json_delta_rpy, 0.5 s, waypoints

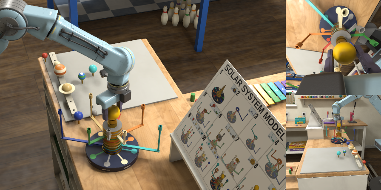R 602 -153 189, -1 0 -100, -91 -42 1, 49. Base. Camera 239 -1226 1236, 29 70 -66, 94 -35 4

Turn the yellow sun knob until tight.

{"arm": {"position": {"x": -3.5, "y": -24.9, "z": -0.1}, "rotation": {"roll": -0.1, "pitch": -0.1, "yaw": -63.0}, "grip": 0.65}}
